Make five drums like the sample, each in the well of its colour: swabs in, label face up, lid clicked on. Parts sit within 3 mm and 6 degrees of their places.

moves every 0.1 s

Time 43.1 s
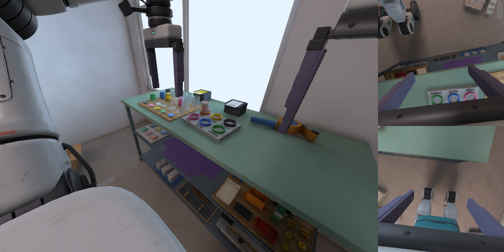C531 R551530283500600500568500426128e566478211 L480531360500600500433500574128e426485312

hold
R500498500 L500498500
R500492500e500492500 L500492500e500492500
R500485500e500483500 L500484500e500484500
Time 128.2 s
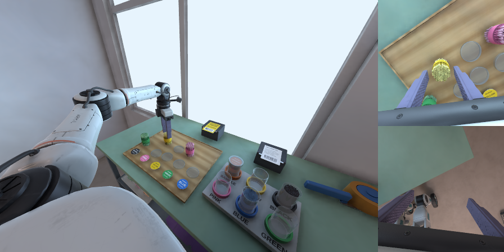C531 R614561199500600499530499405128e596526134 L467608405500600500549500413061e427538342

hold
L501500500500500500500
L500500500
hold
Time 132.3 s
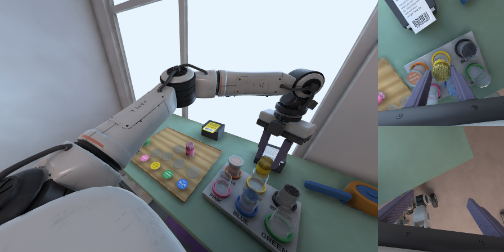C531 R614561199500600499530499405128e596526134 L568587330500600500549500413046e493521333

L500528500
L500529500500500499500
L500525500
L500520500500500500510
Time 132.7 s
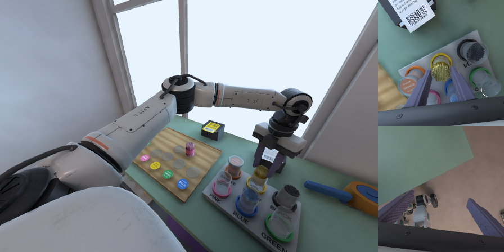C531 R614561199500600499530499405128e596526134 L568598330501600500549500413046e493527335

L500511500500500500509
L500504500
hold
hold
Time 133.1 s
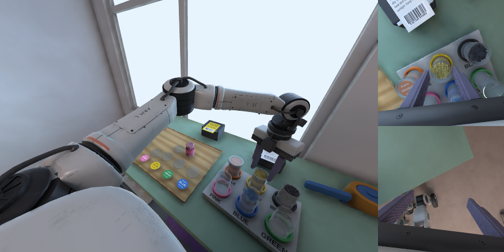C531 R614561199500600500530499405128e596526134 L568600330501600500549500413055e493528335

L500500500
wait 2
L492492506500500501507
L481485513
L469487522
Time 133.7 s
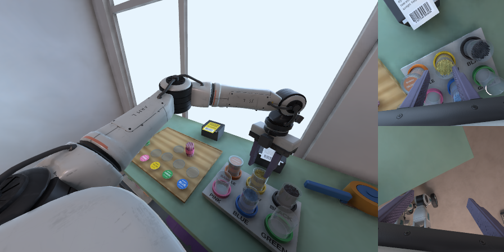C531 R614561199500600500530500405128e595526134 L564597333500600500549500413055e489527337

L460493529e460493515
L456496533
L455498532
L454500532
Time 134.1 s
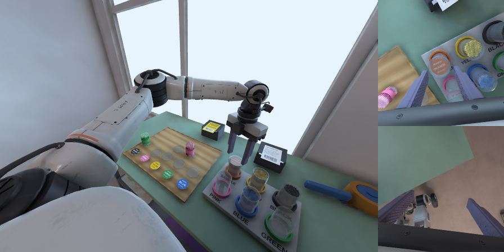C531 R614561199500600500530500405128e596526134 L546595346500600500549500413062e471525343

L455500533
L455500532
L455500532
L456500532
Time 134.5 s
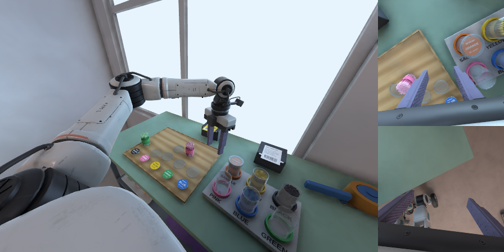C531 R614561199500600500530500405128e596526134 L526595360500600500549500413062e452528346

L456501533
L455503533e467504496
L457505531500499500500
L467510524
